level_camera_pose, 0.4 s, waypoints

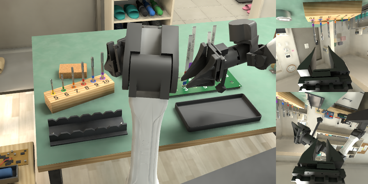R 166 551 785, -92 15 -35, 37 10 -92, 29. L -53 563 870, -64 28 71, -74 -1 -67, 39. Camera 721, 3 60 80, 100 -5 0
R541638446408515465537510408029 L487641468436528571426499433039

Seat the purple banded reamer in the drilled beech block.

L487641467436528571426499433039
